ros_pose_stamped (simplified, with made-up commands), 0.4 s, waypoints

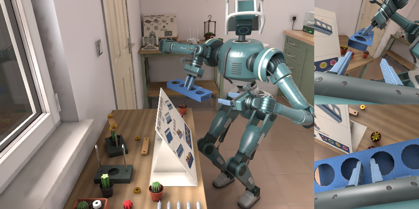R 410 -28 978, 45 0 -89, 2 -100 1, 19. L 360 204 980, 12 -99 -12, -99 -13 10, 71. Base. Camera 1224 983 1475, -47 -78 -41, -84 54 -6
right_pose: {position: {x: 0.4100, y: -0.0280, z: 0.9782}, orientation: {x: 0.973, y: 0.013, z: 0.230, w: 0.004}}
right_gripper: {position: 0.0188}
left_pose: {position: {x: 0.3598, y: 0.2041, z: 0.9798}, orientation: {x: 0.584, y: -0.469, z: 0.474, w: 0.463}}
left_gripper: {position: 0.0714}
base: {forward: 0.0000, left: 0.0000, turn_left: 0.000}

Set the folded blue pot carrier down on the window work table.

right_pose: {position: {x: 0.4733, y: -0.1267, z: 0.9528}, orientation: {x: 0.971, y: 0.054, z: 0.233, w: -0.006}}
right_gripper: {position: 0.0130}
left_pose: {position: {x: 0.3852, y: 0.2069, z: 0.9887}, orientation: {x: 0.743, y: -0.419, z: 0.404, w: 0.330}}
left_gripper: {position: 0.0750}
